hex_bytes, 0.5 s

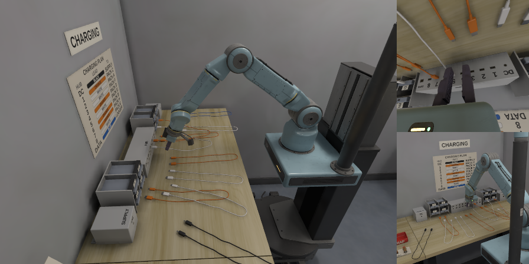R -158 625 850, -38 92 2, -4 0 -100, 18. Base. Camera 707, -1 54 84, 100 2 0

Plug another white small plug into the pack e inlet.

A7EBF87C68467F88BDBEE800800800
